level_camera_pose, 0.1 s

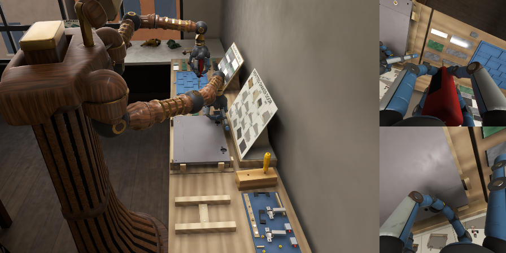R 160 1020 1552, 0 100 0, 92 0 39, 2, tips 0 -11 163, 143 0 161, 0 11 163, -140 0 162. L 59 815 1818, -1 100 -1, -93 -1 38, 36, tips 0 29 177, 30 -2 177, 2 -26 176, -26 -2 176. Base. Camera 1097, 0 57 82, 100 1 0
R540755638500600500592500539002t500500500i500500500m500500500r500500500 L515704705499600499407499538036t500500500i500500500m500500500r500500500 B500500500

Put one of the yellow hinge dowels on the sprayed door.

R540756638500600500592500539000t500501499m500498498 L515704704499600499407499538021t499475485i466501480m502531481r535500477
